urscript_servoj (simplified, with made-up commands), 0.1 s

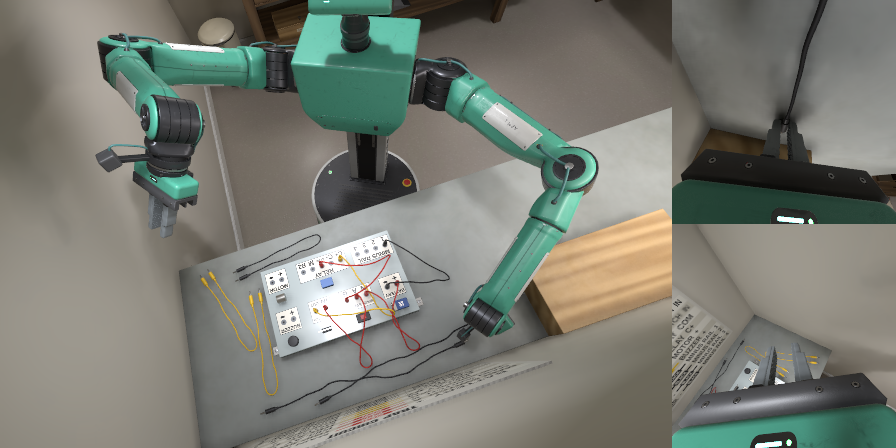R joints 133 37 -101 90 -99 92 70, 673 -252 479, 65 -27 -71, -39 -92 0, 22. L joints 103 47 -128 77 -88 95 -23, 598 503 17, -35 42 -84, -76 -65 -1, 11. Torso joints 553. Base. Camera 828 176 1033, -36 -17 -92, -21 97 -10
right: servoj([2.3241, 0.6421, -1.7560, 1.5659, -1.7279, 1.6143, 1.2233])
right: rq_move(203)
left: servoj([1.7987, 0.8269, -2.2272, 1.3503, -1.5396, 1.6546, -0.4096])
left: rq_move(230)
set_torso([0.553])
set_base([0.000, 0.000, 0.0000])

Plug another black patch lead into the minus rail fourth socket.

left: servoj([1.8098, 0.8304, -2.2255, 1.3581, -1.5383, 1.6645, -0.4087])
left: rq_move(255)
set_base([0.000, 0.000, -0.0002])
